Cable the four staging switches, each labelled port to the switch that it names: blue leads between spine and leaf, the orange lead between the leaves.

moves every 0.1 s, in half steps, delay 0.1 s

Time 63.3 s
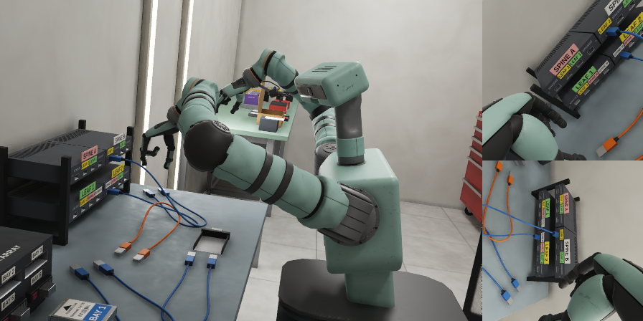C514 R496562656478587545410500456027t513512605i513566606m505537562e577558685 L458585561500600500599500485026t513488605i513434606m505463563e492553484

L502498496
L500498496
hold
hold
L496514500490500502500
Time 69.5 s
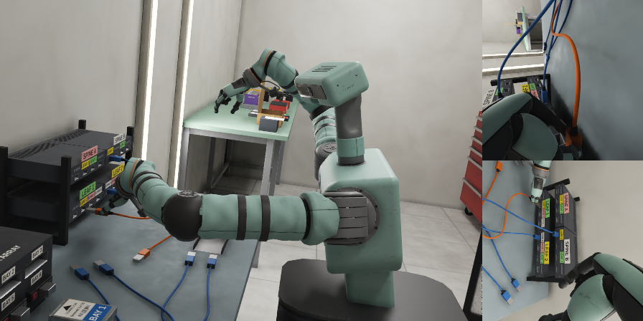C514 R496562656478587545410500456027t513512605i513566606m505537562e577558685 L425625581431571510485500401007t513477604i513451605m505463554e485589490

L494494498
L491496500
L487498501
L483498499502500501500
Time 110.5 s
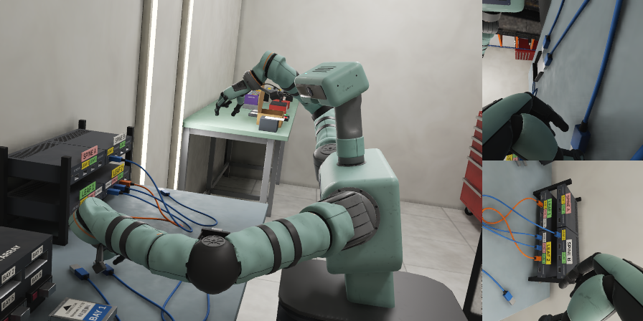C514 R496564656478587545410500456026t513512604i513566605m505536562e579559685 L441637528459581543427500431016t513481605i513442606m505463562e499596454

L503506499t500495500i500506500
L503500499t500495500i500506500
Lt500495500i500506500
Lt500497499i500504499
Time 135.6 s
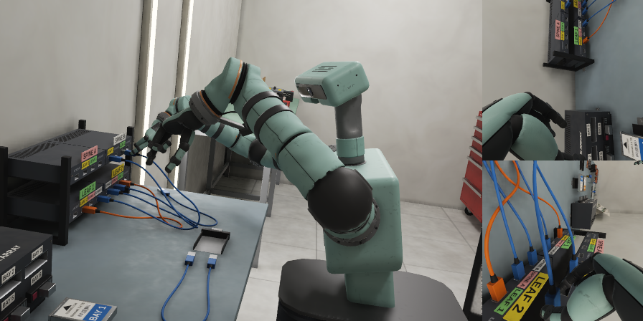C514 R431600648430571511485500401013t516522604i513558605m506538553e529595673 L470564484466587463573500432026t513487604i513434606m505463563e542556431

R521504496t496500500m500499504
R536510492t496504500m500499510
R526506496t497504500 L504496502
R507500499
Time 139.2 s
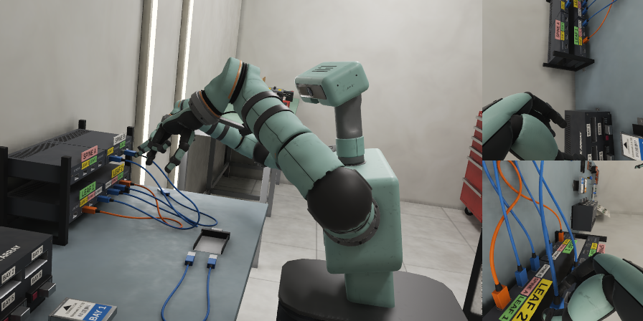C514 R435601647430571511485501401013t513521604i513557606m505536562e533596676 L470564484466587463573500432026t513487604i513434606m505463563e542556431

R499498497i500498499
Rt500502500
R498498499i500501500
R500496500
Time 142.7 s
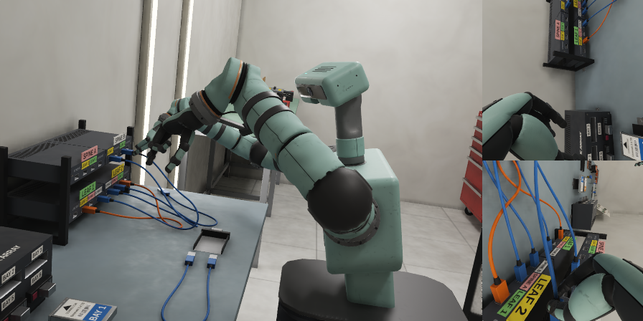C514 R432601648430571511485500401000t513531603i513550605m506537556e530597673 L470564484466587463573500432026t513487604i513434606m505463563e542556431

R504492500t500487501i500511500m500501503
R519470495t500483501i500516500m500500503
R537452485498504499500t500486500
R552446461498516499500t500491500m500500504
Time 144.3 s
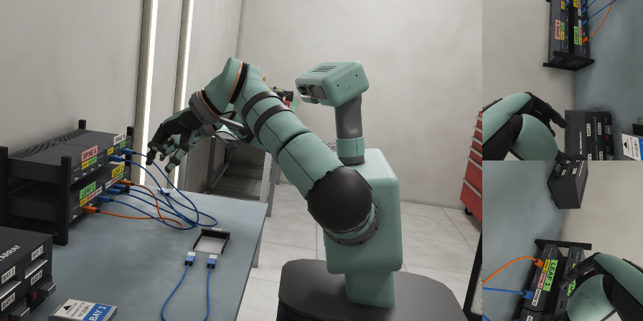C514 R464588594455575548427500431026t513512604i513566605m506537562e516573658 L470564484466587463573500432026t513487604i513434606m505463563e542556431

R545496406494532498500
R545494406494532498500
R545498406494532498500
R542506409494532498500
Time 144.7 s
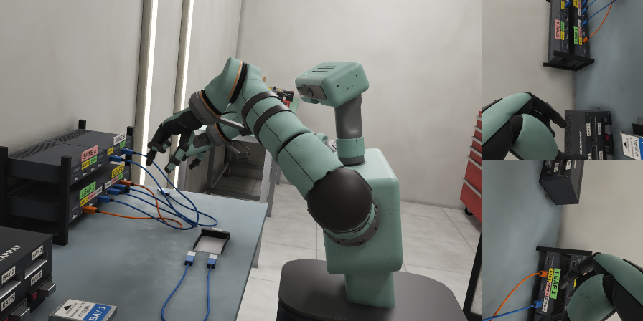C514 R474588573469577556413500451026t513512604i513566605m506537562e510553634 L470564484466587463573500432026t513487604i513434606m505463563e542556431

R539520415494532499500
R533546429496530500500e508488392
R524572449496530500500e500514409
R514588473494532499500e496528429
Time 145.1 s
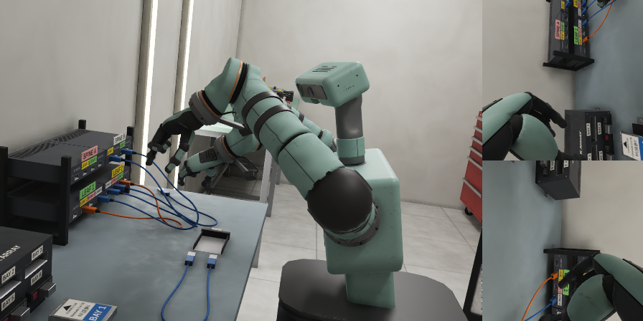C514 R483594554484578560403500474026t513512604i513566605m506537562e512543607 L470564484466587463573500432026t513487604i513434606m505463563e541555431

R506596492494532499500e489542450
R500596500496530500500e479562463
R499590502496526500500e473576473
R502574501496518500500e479568484
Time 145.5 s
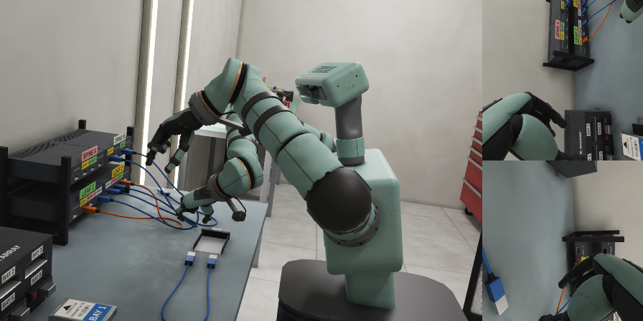C514 R484616550499580560400499499026t513512604i513566605m506537562e510551594 L470564484466587463573500432026t513487604i513434606m505463563e541555431

R504552502498508499500e483556495
R504524502
R504506502
hold
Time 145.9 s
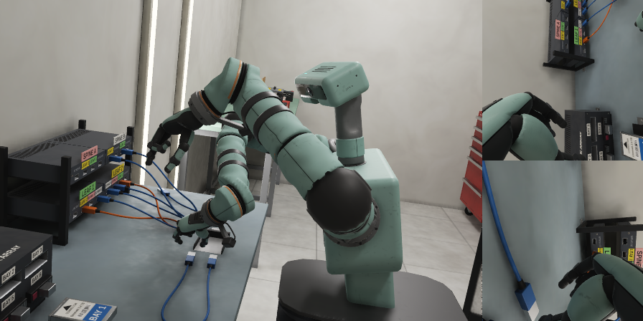C514 R484628550505581558400500508026t513512604i513566605m506537562e507562591 L470564484466587463573500432026t513487604i513434606m505463563e541556431

hold
R501516503t500505500i499497500
R503536503t500506500i499496500
R503540503t500506500i500495500
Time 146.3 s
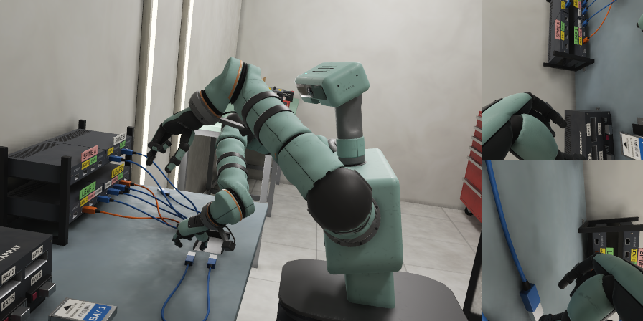C514 R484631550504581558400500507024t513514604i513564605m506537562e507564591 L470564484466587463573500432026t513487604i513434606m505463563e541556431

R501536503t500505500i500496500
R503526503t500504500i500496500
R504512502t500504500i500496500e496522500
Rt500504500i500496500
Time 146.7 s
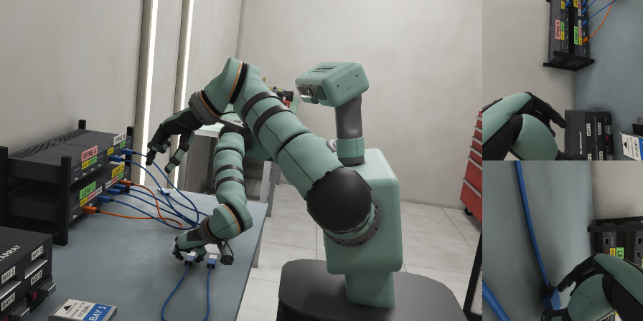C514 R484639550504581558400500508016t513520605i513560605m506537562e506569590 L470564484466587463573500432026t513487604i513434606m505463563e541556431

Rt500504500i500496500
Rt500504500i500496500
Rt500504500i500496500
R501498503t500504500i500496500
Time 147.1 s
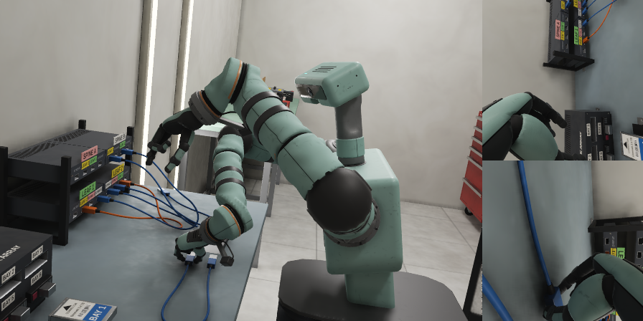C514 R484639550504581558400500507010t513524605i513556605m506537562e505571591 L470564484466587463573500432026t513487604i513434606m505463563e541556431

Rt500501500i500499500
Rt500506498i501495498m500500499
Rt501512496i502489496m500500497
Rt501516494i502485495
Rm500500497
Rm500500497
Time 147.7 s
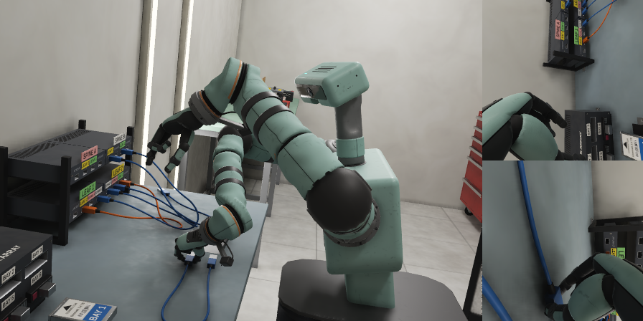C514 R484639550504581558400500507006t513527604i513553605m506537560e505571591 L470564484466587463573500432026t513487604i513434606m505463563e541556431

hold
Rm500500497
R504492502500498500500
R504468502500494500500
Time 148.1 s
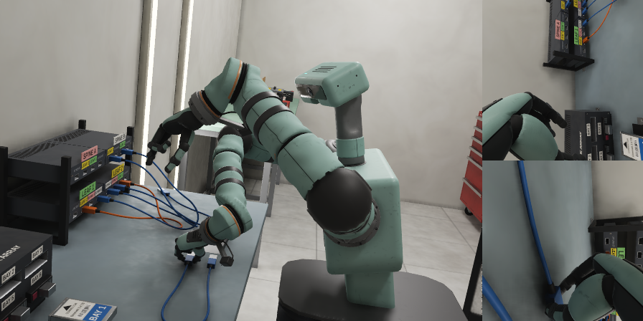C514 R484639550504581558400500507006t513527604i513553605m506537557e505571591 L470564484466587463573500432026t513487604i513434606m505463563e541556431

R504440502500488500500i503485495m500500498
R504416502500480500500e502456531
R506398502500470500500e501456544
R506394502500466500500t502514496m500500498e503456549
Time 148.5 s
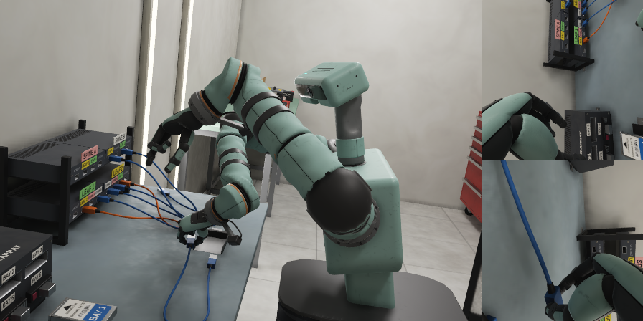C514 R484628550499581558400500498005t513527604i514553605m506537555e506563595 L470564484466587463573500432026t513487604i513434606m505463563e541556431

R505394504500466500500e503464547
R499394506502466501500e502476551
R493398512502466501500e498490554
R475412528500466500500e490518572
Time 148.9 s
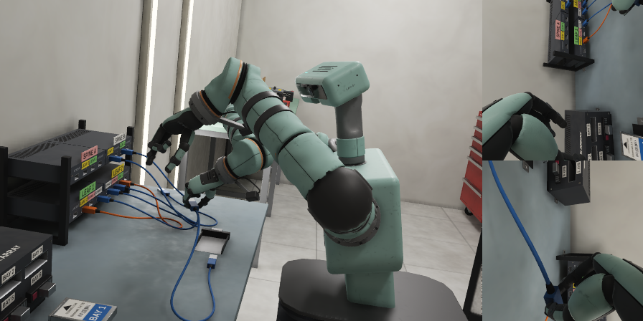C514 R484602551481581555405500468006t513527604i514553605m506537553e507554606 L470564484466587463573500432026t513487604i513434606m505463563e541555431

R456428546500466500500e483550584
R439456561500466500500
R428480569502466501500
R425494572502466501500
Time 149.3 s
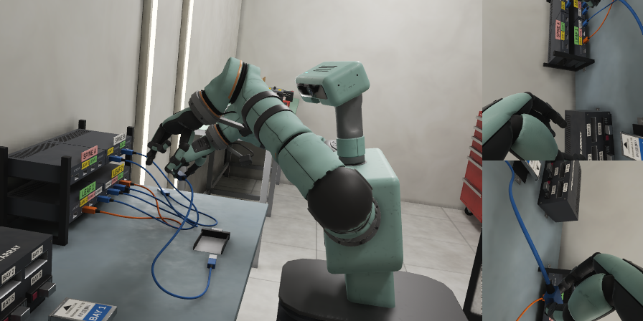C514 R472589561467581548417500444006t513527604i514553605m506537553e504563624 L470564484466587463573500432026t513487604i513434606m505463563e542555431

R424498574500466500500
R424500574499466502500
R425502572501466503500e516580544
R426510570502464501500e515568535
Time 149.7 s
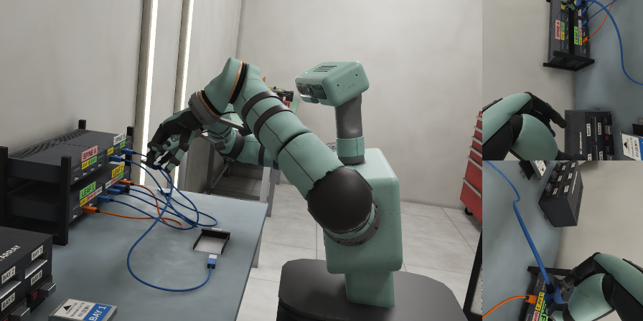C514 R454588577456582538435500424006t513527604i514553605m506537553e505585639 L470564484466587463573500432026t513487604i513434606m505463563e542556431

R427522567501464503500
R432544556501466503500
R442564542501466503500
R456580527501464503500
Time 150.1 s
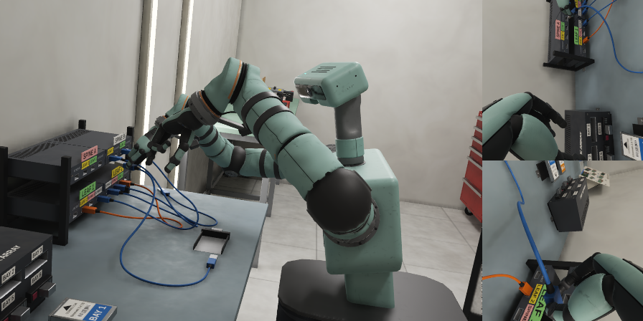C514 R438596589448581525457500410006t513527604i514553605m506537553e508598645 L470564484466587463573500432026t513487604i513434606m505463563e541556431

R467590516501466503500
R474588510502468501500
R477580507502472501500
R482562505499484502500
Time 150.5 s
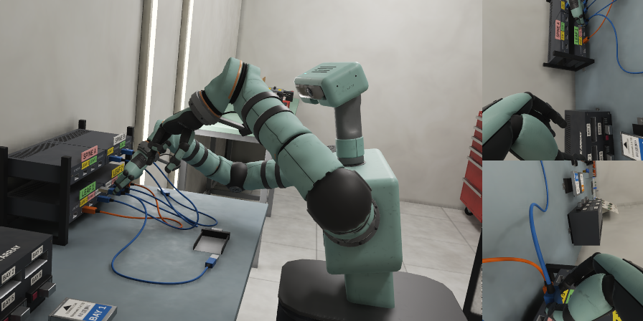C514 R430616592443581511481500402006t513527604i514553605m506537553e512610646 L470564484466587463573500432026t513487604i513434606m505463563e542556431

R490542502
R497520503
R502504501502500501500
hold
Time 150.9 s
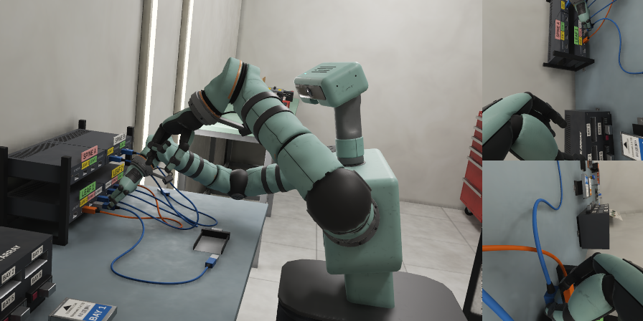C514 R427625593442581508485499401006t513527604i514553605m506537553e513616644 L470564484466587463573500432026t513487604i513434606m505463563e541556431

Rt503514495m500501500
R502494501
R498494504
R496496505
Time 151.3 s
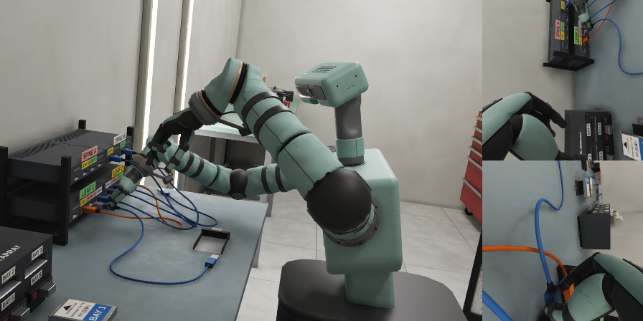C514 R427625593442581509485500401006t515527604i514553605m506538553e513615644 L470564484466587463573500432026t513487604i513434606m505463563e541556431

R494496504
R490496502
R488496503
R484498506
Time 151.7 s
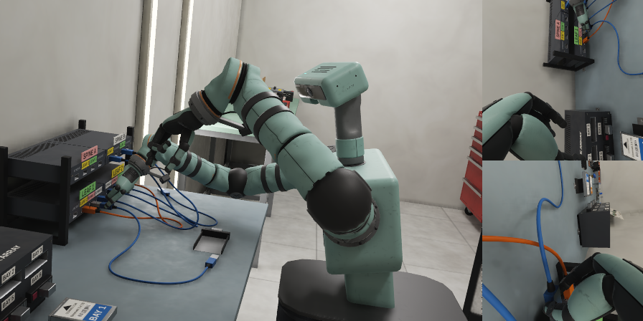C514 R425625593442581509485500401006t515527604i514553605m506538553e512614643 L470564484466587463573500432026t513487604i513434606m505463563e541556431

R482496505
R482496505
R489498506t499513496
hold
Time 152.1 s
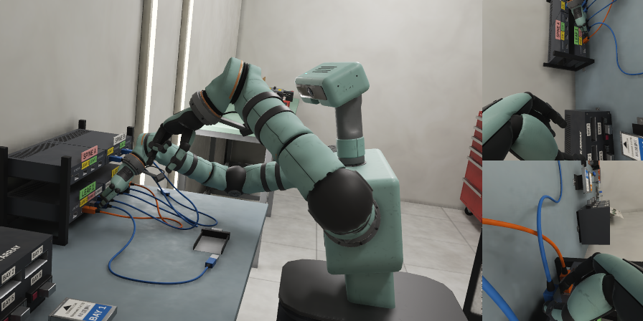C514 R421624594442581509486500401006t516527604i514553605m506538553e510612640 L470564484466587463573500432026t513487604i513434606m505463563e542556431

R498498504
hold
Rt499510497i501489496
R503498503t500504499i500496499
R506498502t500499500i500501500
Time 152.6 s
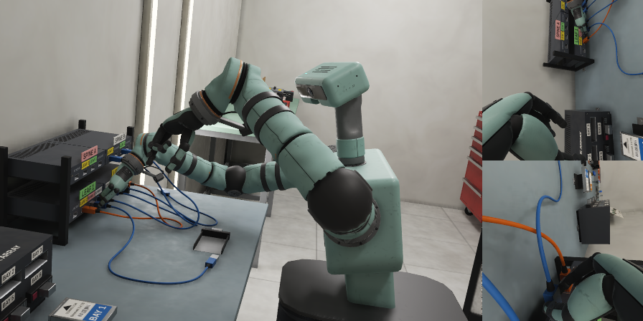C514 R421624594442581509485500401006t516527604i514553605m506538553e510612640 L470564484466587463573500432026t513487604i513434606m505463563e541556431

R511500500t500499500i500501500
R518500499t500498500i500502500
R515498500t500498500i500502500
Rt500497500
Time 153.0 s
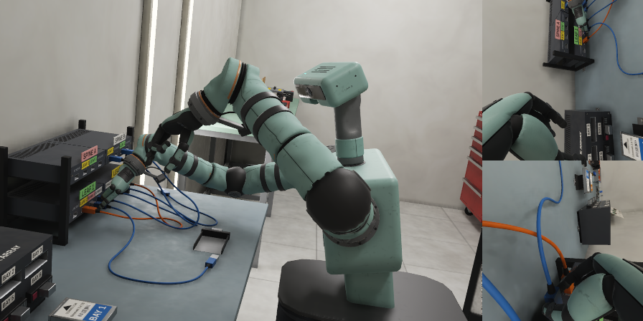C514 R422625594442581509485500401009t516525604i514556605m506538553e511613641 L469564484466587463573500432026t513487604i513434606m505463563e541556431

hold
hold
R520500498t497502500i498498500m499498509
R537504496t497505500i499493500e518524510
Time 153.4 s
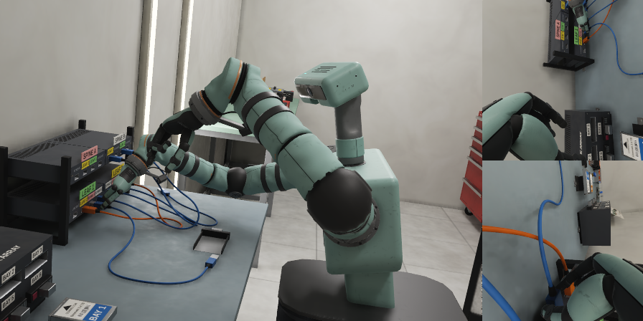C514 R423625594442581509485500401012t515523604i514557605m506538553e511614642 L470564484466587463573500432026t513487604i513434606m505463563e541556431

R527504499i499496500
Rt499504500i500494500
R500498500t500504500i501495500
Rt500501500i500498500
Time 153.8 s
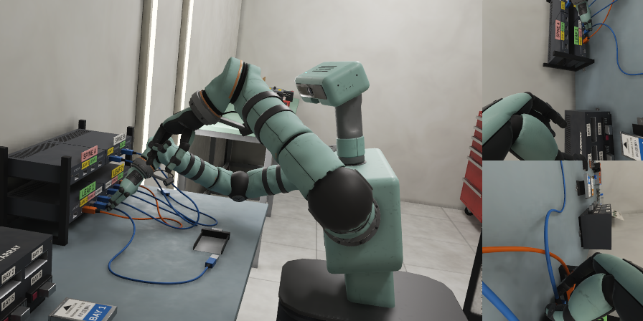C514 R428626593441581509485500401005t513527604i513553606m505536562e514617643 L470564484466587463573500432026t513487604i513434606m505463563e542556431

R499496502t500505499i501494498m500501499
Rt501507498i501492497m500500497
R498496504i501493498
R494496504m500500497
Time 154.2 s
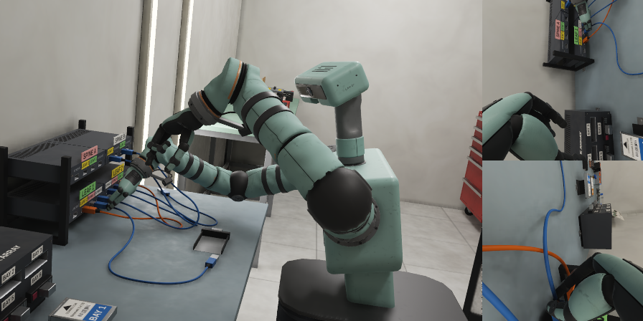C514 R427626593442581509485500401000t513531604i514548605m505537561e513617643 L470564484466587463573500432026t513487604i513434606m505463563e542556431

R489496504m500500497
R487496505
Rm500500497
hold
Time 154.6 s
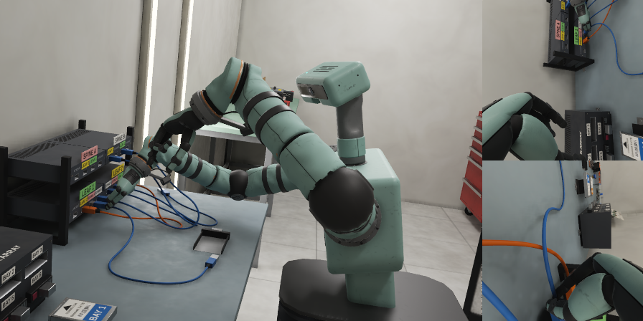C514 R426625593442581508486500401000t515531604i514547605m505537557e512615642 L470564484466587463573500432026t513487604i513434606m505463563e542556431

hold
Rm500501498
R491498507
R485498509
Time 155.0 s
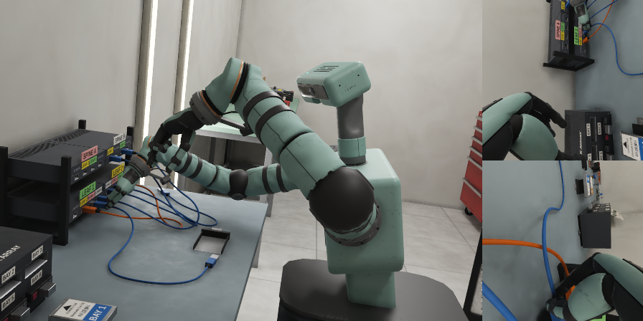C514 R426625593442581508486500401000t515531604i514547605m505537555e512615642 L470564484466587463573500432026t513487604i513434606m505463563e541556431

R481500509
R482500507
R488498508
R491498507
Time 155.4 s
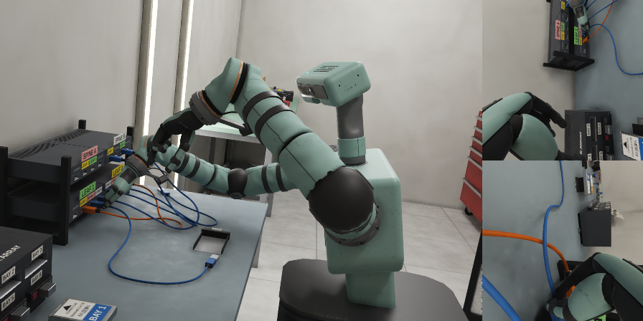C514 R423626593442581508486500401000t515531604i514547605m505538554e511614641 L470564484466587463573500432026t513487604i513434606m505463563e541556431

R491498507
R496498505
R501498503
R504498502
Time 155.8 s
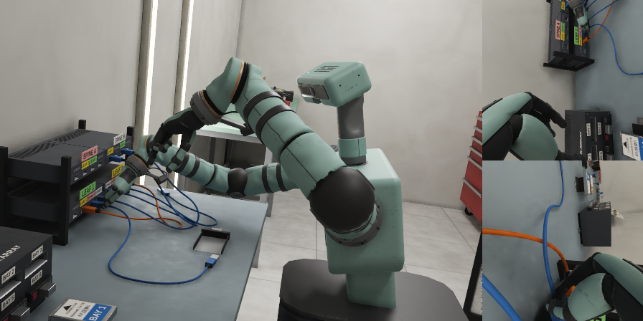C514 R423625593442581508486500401000t515531604i514547605m505538554e511614640 L470564484466587463573500432026t513487604i513434606m505463563e541556431

R508498501
hold
hold
hold
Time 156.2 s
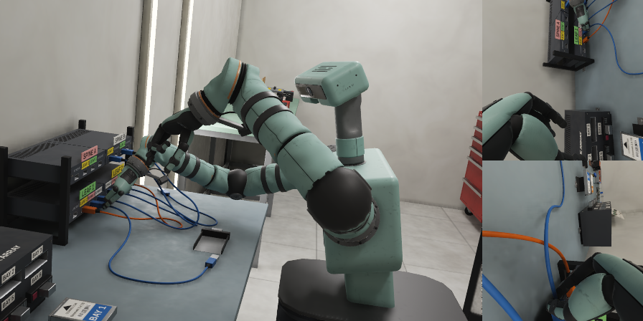C514 R424626593442581509485500401000t513531604i514547605m505538554e512615641 L469564484466587463573500432026t513487604i513434606m505463563e542556431

hold
R502496501t500505499
R502492501t500499500i500501500m500500502
R509468500t499489501i499511501m500499504
R518438499500502500500t499483500i499518500m500499507
R522414499501510503500t499484500i499517500m500500504
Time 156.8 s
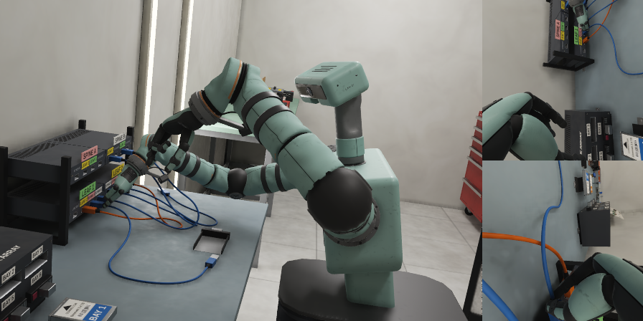C514 R424623593442581509485500401002t513529604i514549605m505537556e511614642 L470564484466587463573500432026t513487604i513434606m505463563e542556431

R524400500500520504500t500489500m500500502
R528394506500524504500m500500503
R530398517501524503500
R534416543501522503500
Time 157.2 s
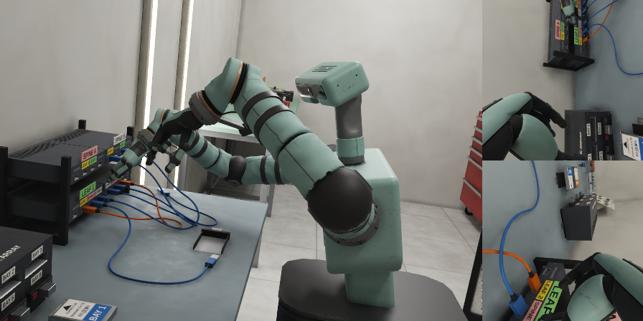C514 R429602593441579517473500404025t512513604i513566605m505537560e510604645 L470564484466587463573500432026t513487604i513434606m505463563e542556431

R537436571500522504500
R536462588500524504500e529490554
R536482598503524503500e537502555
R534492602503524503500e542504558
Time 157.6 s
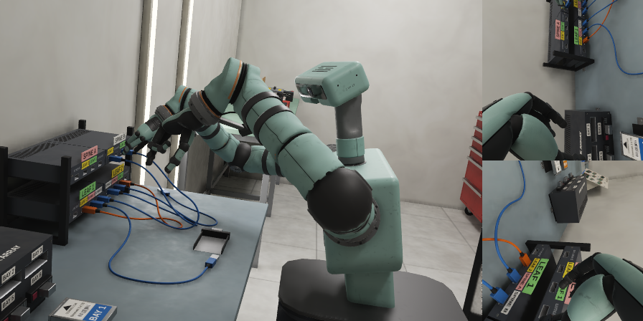C514 R437589607443577528456499410027t513512605i512566605m505537562e513597655 L470564484466587463573500432026t513487604i513434606m505463563e542556431

R534496602503524503500e547504558
R532496601504524502500e549504552
R532494601504524502500
R532496601503524503500
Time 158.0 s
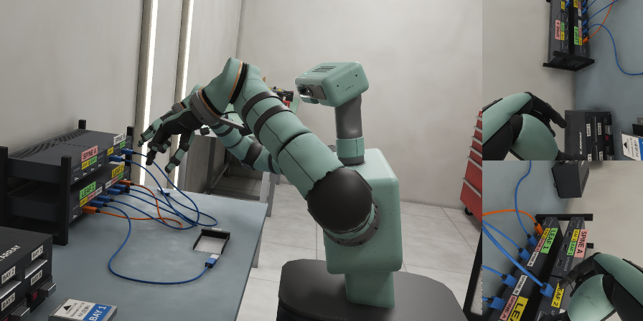C514 R444587630447575539440500420027t513512605i512566605m505537562e524597668 L470564484466587463573500432026t513487604i513434606m505463563e542556431

R533496599503524503500
R533496599504524502500
R532496601504524502500e549500532
R531494599504524502500e545502526
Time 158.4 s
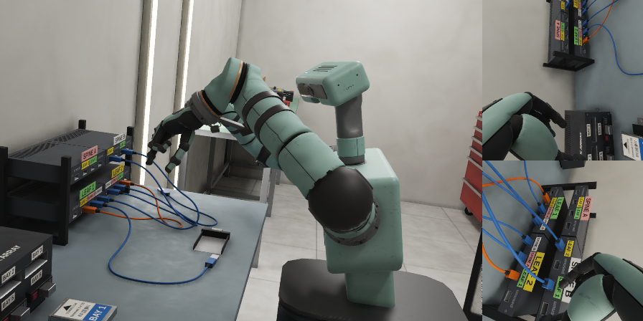C514 R451587653453573550427500432027t513512605i512566605m505537562e537596678 L470564484466587463573500432026t513487604i513434606m505463563e542556431

R529494593504522502500e542500523
R526494577504516502500
R521496557502508501500
R513496530
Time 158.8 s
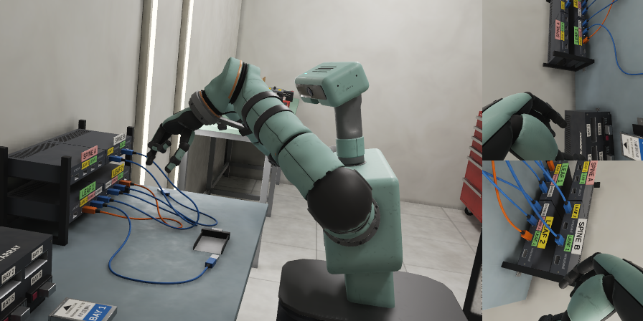C514 R457586674460571558417500444027t513512605i512566605m505537562e547596684 L470564484466587463573500432026t513487604i513434606m505463563e541556431

R505498509500502500500
hold
R501496498
R502494496 L503496499
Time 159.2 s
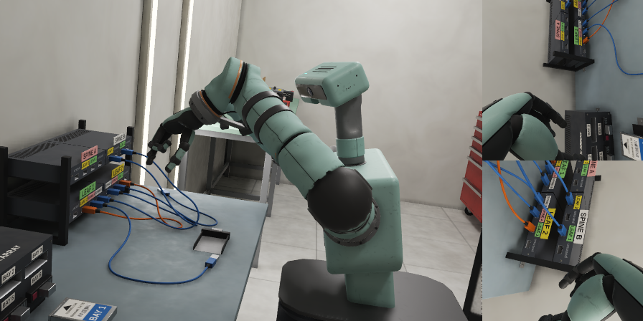C514 R458586678461571559416500445027t513512605i512566605m505537562e549596685 L470564484466587463573500432026t513487604i513434606m505463563e541556431

R505482498e510472502 L507484499e502486501
R507464499501500503500e525436507 L509466500501500503500e506468501
R507448499e527420503 L509450500e504456502
R507444499e516424498 L507444499e497454503
